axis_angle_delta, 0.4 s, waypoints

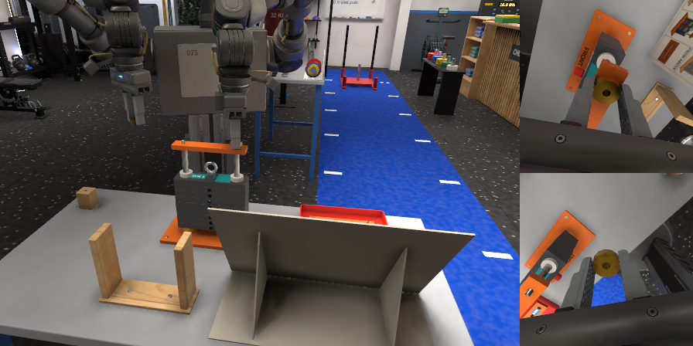R 413 -223 305, 0 0 -100, -82 -57 0, 29. L 545 9 278, 0 0 -100, 99 -15 0, 29. Base. Camera 1349 -108 591, -88 19 -44, 21 98 1

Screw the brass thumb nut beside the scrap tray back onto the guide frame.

right position: 0.0 0.0 0.0; gripper: 2.4
left position: 0.1 0.1 0.0; rotation: 0.00 0.00 -1.00 58.6; gripper: 2.0
base: 0.0 0.0 0.0
